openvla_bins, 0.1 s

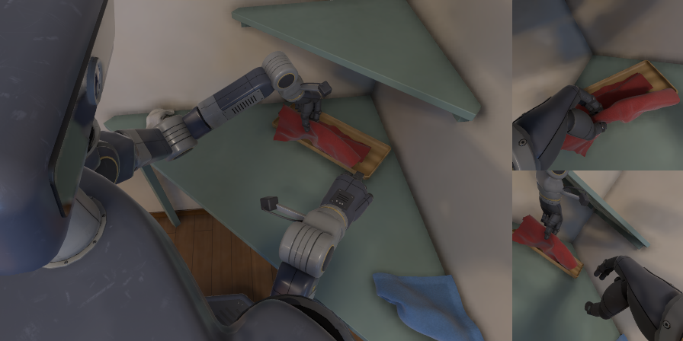R 187 62 679, 31 23 92, 51 -86 4, 55, tips 15 12 124, 23 82 125, 6 82 125, -10 40 66, -21 39 59. L 156 -133 912, 12 75 65, -58 58 -57, 10, tips 15 -31 125, 24 -56 126, 7 -55 126, -10 -43 56, -22 -42 51. Base. Camera 776, -5 -59 -81

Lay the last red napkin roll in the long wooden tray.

121 127 132 132 132 127 146 128 128 128 128 128 128 128 128 128 128 128 128 128 128 128 124 130 124 126 126 129 0 128 128 128 128 128 128 128 128 128 128 128 128 128 128 128 128 128 128
